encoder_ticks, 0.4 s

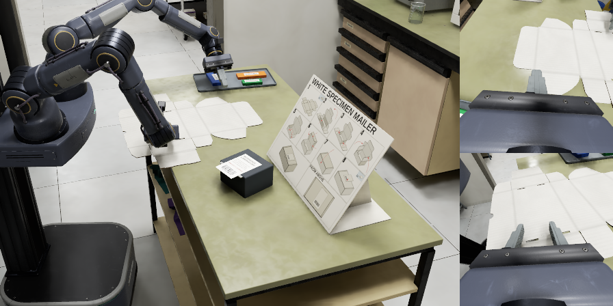R joints 8 58 -3 104 57 51 24, 419 -33 854, -10 87 -48, 99 11 0, 53. L joints 29 64 3 53 36 68 62, 638 288 884, 26 -77 -58, -95 -31 -2, 0. Torso joints 547. Base. Camera 613 -1577 1740, 2 85 -53, 100 -3 0
2142,2708,2014,3228,2701,2632,2325,53,2374,2773,2078,2648,2460,2827,2750,0,547,0,0,2048

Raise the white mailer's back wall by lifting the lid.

2177,2762,2028,3210,2709,2642,2279,53,2373,2921,2095,2404,2463,2935,2777,0,547,0,0,2048
